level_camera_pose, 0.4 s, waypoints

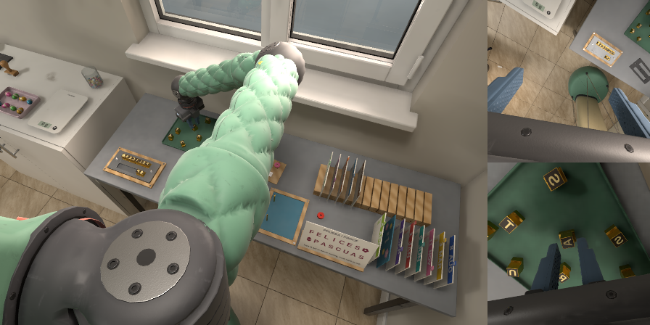R -252 976 793, 0 100 0, 72 0 69, 23. L -716 367 684, 0 100 0, 100 0 -7, 110. Base. Camera 1783, -4 85 52, 100 4 0
R437744448500600500572500569023 L321592421500600500600500493110 B500500500

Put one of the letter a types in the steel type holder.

R437749448500600500572500569023
